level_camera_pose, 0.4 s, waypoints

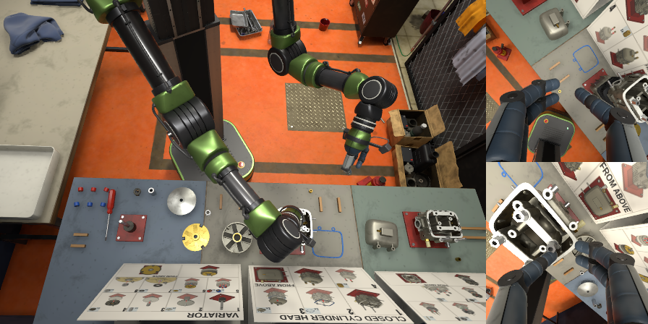R 145 829 149, -1 100 1, -59 0 -81, 25, tips 0 -23 146, 12 19 147, -12 19 147. L 368 767 332, 18 93 -32, -67 -12 -73, 21, tips 0 20 146, 12 -18 146, -12 -18 146. Base. Camera 1080, 4 91 41, 100 -4 0
R536707287499600501441500419025t500500500i500500500m500500500 L592692333518593468433488427021t500500500i500500500m500500500 B500500500

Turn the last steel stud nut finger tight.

R539707288500600500440500420016t500509497i500501500 L592692333518593469434488426020t500499499m500500501
